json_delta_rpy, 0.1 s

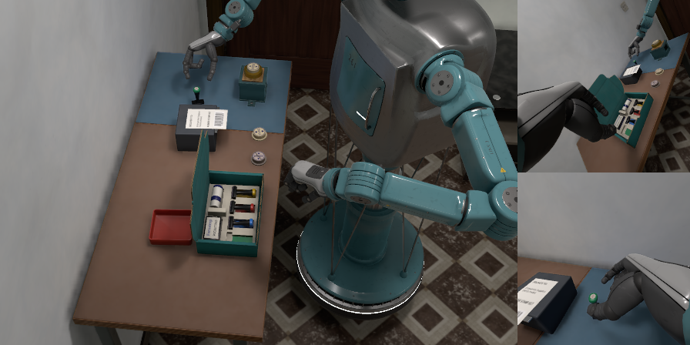R 445 -369 943, 36 62 -69, 87 -48 2, 32, tips 15 15 124, 15 79 126, 7 44 74. L 418 255 1103, 14 -22 -97, -49 83 -26, 11, tips 15 -28 124, 15 -66 126, 6 -44 74. Base. Camera 834 1005 2213, -25 -58 -77, -92 39 0

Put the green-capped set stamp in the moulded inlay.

{"right": {"position": {"x": 0.4, "y": -1.1, "z": -3.5}, "rotation": {"roll": 0.3, "pitch": -0.3, "yaw": -0.3}}, "left": {"grip": 0.11}}
